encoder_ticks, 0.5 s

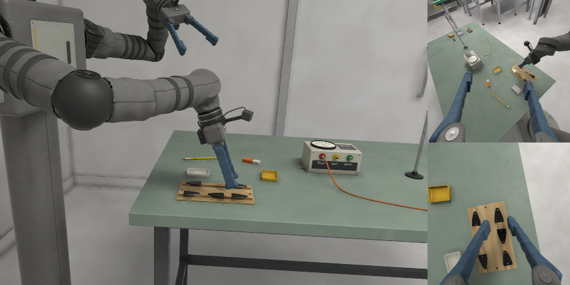R joints 75 19 -86 91 -152 97 36, 606 -13 62, 35 5 -94, 13 -99 0, 42. L joints 57 72 -15 142 -127 104 -11, 438 263 394, 71 -31 -64, -56 -80 -24, 124. Camera 712 -862 416, -17 94 -29, 98 20 5
2899,2264,1075,3083,315,3149,2458,42,2702,2869,1878,3662,601,3235,1921,124

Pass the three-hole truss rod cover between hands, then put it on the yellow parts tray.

2897,2254,1053,3059,325,3116,2476,42,2699,2870,1880,3661,603,3232,1921,124
